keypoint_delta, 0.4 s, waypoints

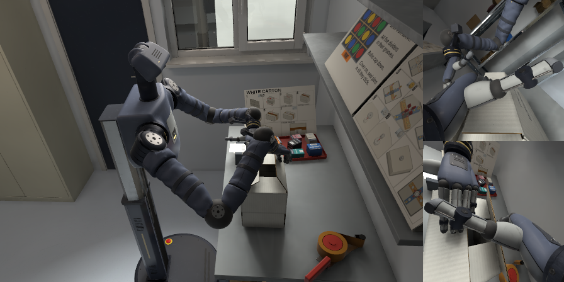R 191 824 973, -4 100 -5, 69 6 72, 87, tips 122 4 33, 17 102 125, 0 110 125, -13 107 122, -29 103 103. L 106 860 1073, -5 86 -50, 9 51 86, 86, tips 122 -4 33, 21 -102 126, 4 -107 125, -9 -109 121, -29 -103 103. Base. Camera 1095, -4 57 82, 100 8 0

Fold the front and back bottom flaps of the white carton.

R478543502502499501493501497t500500500i503495502m500500500r500500500l501502499 L524538499498501501501502500t500500501i500496499m500501501r496502501l501499499 B500500500
